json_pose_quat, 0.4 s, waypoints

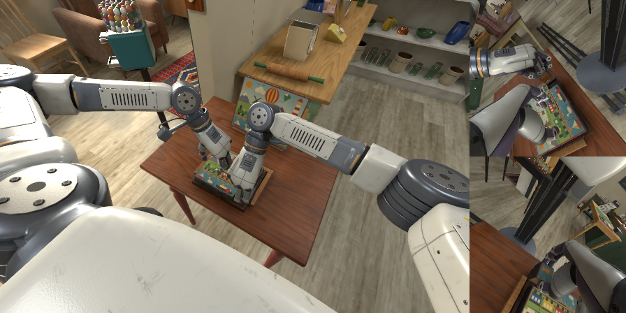R 351 143 103, 0 -1 -100, -100 -6 0, 33, tips 15 21 125, 24 69 126, 6 70 126, -10 42 57, -22 41 51. L 373 281 114, -1 16 -99, -3 99 16, 47, tips 15 -16 124, 24 -78 126, 7 -78 126, -10 -40 66, -21 -39 60. Camera 112 39 629, 50 31 -81, 53 -85 0
{"right": {"position": [0.351, 0.143, 0.103], "rotation": [0.003, 0.727, -0.687, 0.003], "gripper": 0.033, "thumb": [0.015, 0.021, 0.125], "index": [0.024, 0.069, 0.126], "middle": [0.006, 0.070, 0.126], "ring": [-0.010, 0.042, 0.057], "little": [-0.022, 0.041, 0.051]}, "left": {"position": [0.373, 0.281, 0.114], "rotation": [0.001, 0.013, -0.997, -0.082], "gripper": 0.047, "thumb": [0.015, -0.016, 0.124], "index": [0.024, -0.078, 0.126], "middle": [0.007, -0.078, 0.126], "ring": [-0.010, -0.040, 0.066], "little": [-0.021, -0.039, 0.060]}}

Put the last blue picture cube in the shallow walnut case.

{"right": {"position": [0.346, 0.162, 0.096], "rotation": [0.001, 0.715, -0.699, -0.002], "gripper": 0.018, "thumb": [0.016, 0.034, 0.122], "index": [0.023, 0.062, 0.124], "middle": [0.006, 0.064, 0.124], "ring": [-0.010, 0.043, 0.056], "little": [-0.021, 0.041, 0.051]}, "left": {"position": [0.400, 0.386, 0.129], "rotation": [0.001, 0.013, -1.000, -0.023], "index": [0.024, -0.077, 0.126], "middle": [0.007, -0.078, 0.125]}}
